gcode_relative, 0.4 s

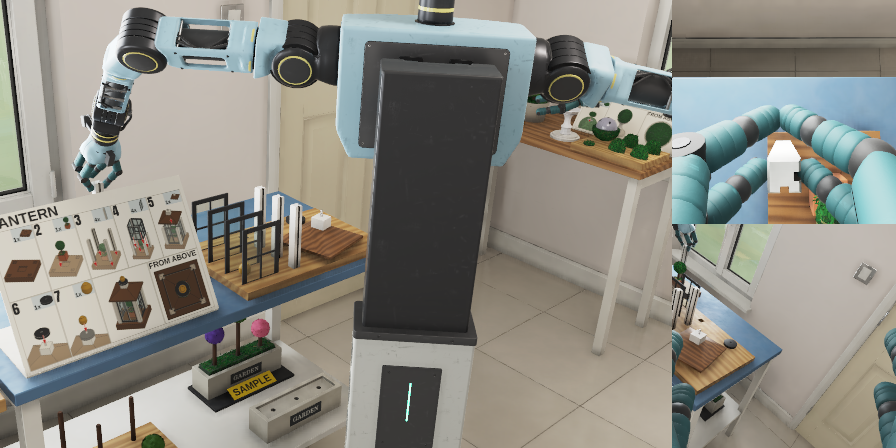R 490 -312 447, 30 95 -12, 88 -22 43, 112, tips 19 -66 131, 19 66 131, -19 66 131, -19 -66 131. L 358 715 201, 34 33 -88, 69 -72 0, 0, tips 19 4 130, 19 -9 130, -19 -16 131, -19 16 131. Base. Camera -1341 139 879, 91 1 -41, 3 -100 5

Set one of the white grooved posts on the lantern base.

T2 G91 G1 X-0.4 Y1.0 Z-9.9
